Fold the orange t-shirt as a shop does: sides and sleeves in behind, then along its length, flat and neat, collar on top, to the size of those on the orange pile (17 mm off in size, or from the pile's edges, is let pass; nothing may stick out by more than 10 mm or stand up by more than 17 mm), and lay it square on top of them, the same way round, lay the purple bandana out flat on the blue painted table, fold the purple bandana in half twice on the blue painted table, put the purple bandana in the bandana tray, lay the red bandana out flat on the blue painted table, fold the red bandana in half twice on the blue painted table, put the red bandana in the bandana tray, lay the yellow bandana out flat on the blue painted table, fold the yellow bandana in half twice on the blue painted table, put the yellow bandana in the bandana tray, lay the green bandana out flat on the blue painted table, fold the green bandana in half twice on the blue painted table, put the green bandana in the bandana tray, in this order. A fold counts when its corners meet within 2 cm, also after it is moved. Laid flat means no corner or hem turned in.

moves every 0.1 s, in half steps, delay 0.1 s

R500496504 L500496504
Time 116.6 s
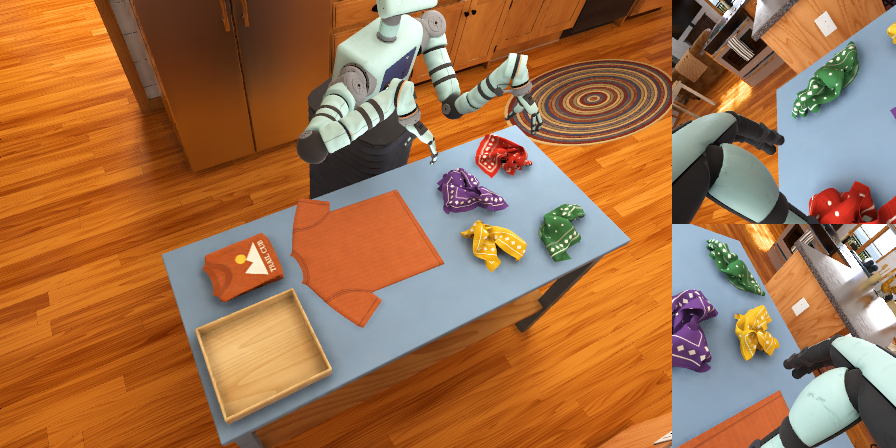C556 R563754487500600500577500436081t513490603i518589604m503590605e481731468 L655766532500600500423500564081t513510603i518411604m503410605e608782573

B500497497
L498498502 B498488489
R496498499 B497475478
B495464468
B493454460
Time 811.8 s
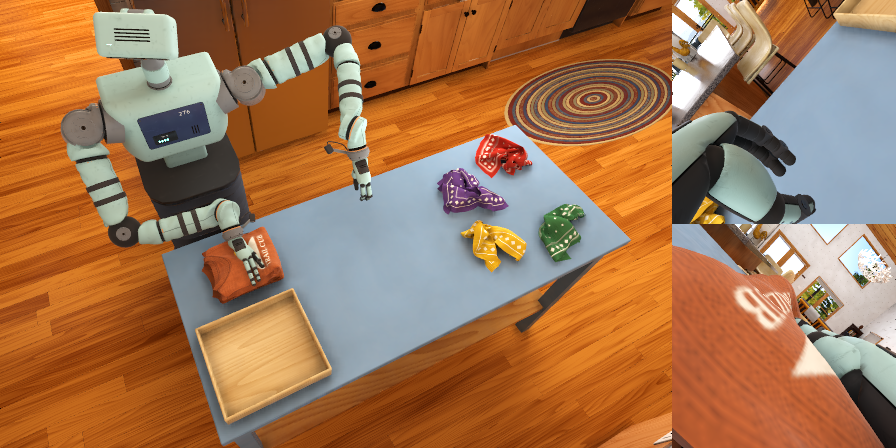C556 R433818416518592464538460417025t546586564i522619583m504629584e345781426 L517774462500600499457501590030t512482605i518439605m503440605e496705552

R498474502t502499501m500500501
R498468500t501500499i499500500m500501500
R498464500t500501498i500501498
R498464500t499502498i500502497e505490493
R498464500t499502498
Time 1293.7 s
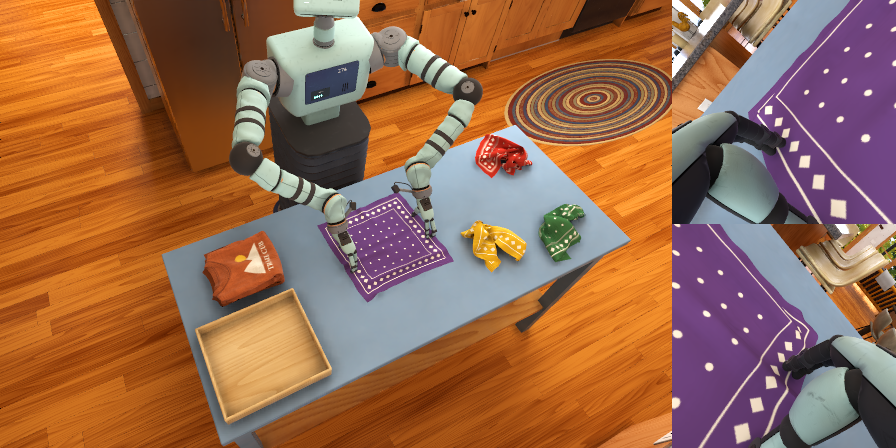C556 R510816429500600499546499411081t513490604i518587605m503589606e436732456 L572816461500600500454500589081t512509604i518414605m503411605e601733533

R498500502 L498502502
R498502500m500499500 L500502502
Lm500501500
hold
R500502502m500498500 L500504500
hold
L498502502i500497499
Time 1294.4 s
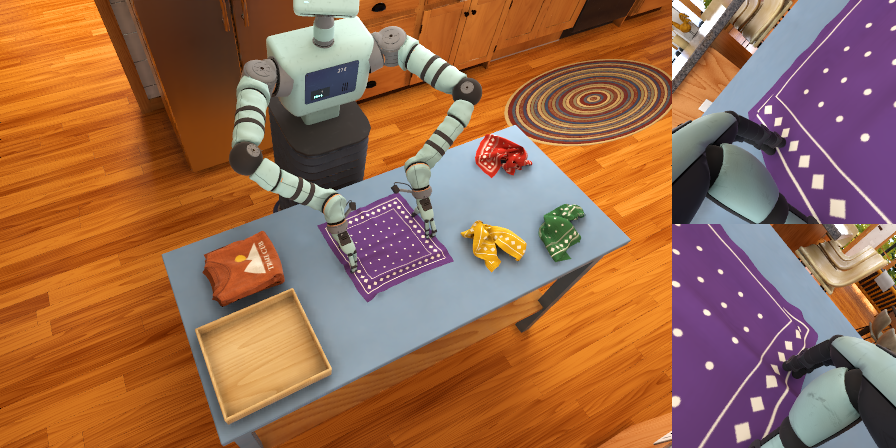C556 R509817429500600498546498411081t513490603i518587605m504590605e436732456 L572817461501600499454501589081t512510603i518414605m503411605e601734533

Lt501500500
Li500497499m500501501
R498502502
Rm500498501 Lt501499500i501500500
Li500501500m501501501
Rt500502501i500498500m500494501 Lt500493502i500502501m500504501
Rt500507501i500492500m500490500 Lt500488501i500507501m500509500
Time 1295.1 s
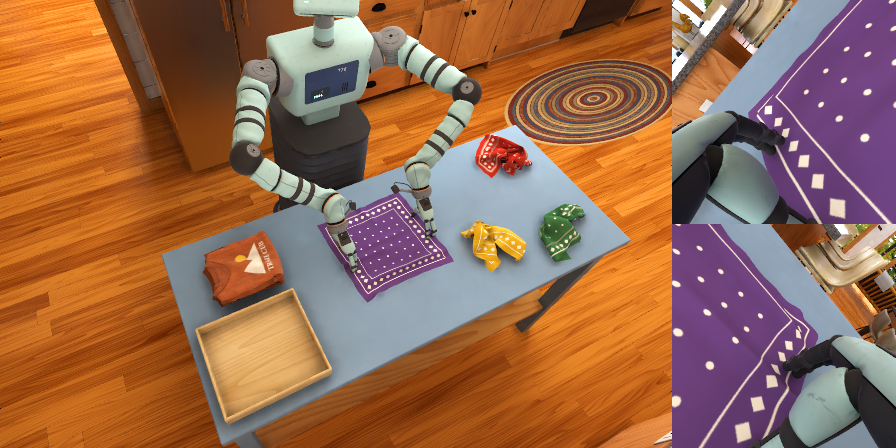C556 R509817429500600498546498411081t513490603i517587605m504590605e436732456 L572817461501600499454501589081t513510603i518412605m503411605e601734533

R500504500t500511501i500489500m500487500 L500504502t500484501i500512501m500512500
Rt500512501m500487501 Li500513500m500512500
Ri500490500m500487501 Lt500488500i500511499m500513500
R499504504t500509500i500488500m500487501 L498504502t500488500i500511500m500512500
Rt501509499i500495500m500489500 Lt500492500i500506500m500512500
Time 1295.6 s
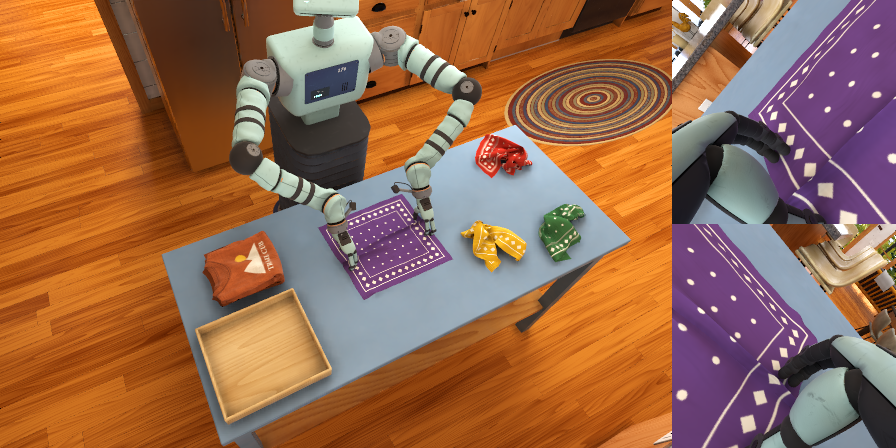C556 R509816429500600498546498411063t512498605i517574605m504575605e436732456 L572816461500600499454501589057t513496604i518427605m503425605e601733533

Rt501510500i500496500m500495500 L500504500t500493500i500506500m500505500
R500504500t501512500i500497500m500495500 Lt500499500i500501500
Rt501505501i500496500m500499500 Lt501494500i500503500
Rt501508500i500493499m500497500 Lt501490500i500505500m500502500
R498504502t501511500i500491499m500496500 Lt501487499i500507499
